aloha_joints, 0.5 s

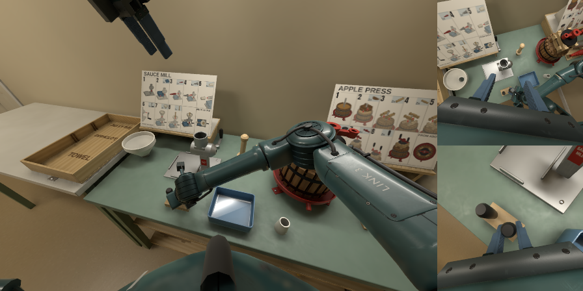R joints 85 -3 -115 93 -127 57 79, 416 132 57, 38 26 -88, 57 -82 0, 24. L joints 117 37 -73 82 -74 95 8, 502 136 522, 35 -35 -87, -71 -70 0, 60. Torso joints 365. Base. Head 0 40. Camera 115 0 563, 77 0 -64, 0 -100 0
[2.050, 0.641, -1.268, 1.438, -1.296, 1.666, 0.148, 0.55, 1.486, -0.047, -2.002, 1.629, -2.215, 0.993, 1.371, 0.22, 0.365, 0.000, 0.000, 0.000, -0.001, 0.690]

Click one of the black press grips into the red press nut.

[2.050, 0.641, -1.268, 1.438, -1.296, 1.666, 0.148, 0.55, 1.546, -0.016, -1.953, 1.689, -2.156, 1.032, 1.349, 0.00, 0.365, 0.000, 0.000, 0.000, -0.004, 0.690]
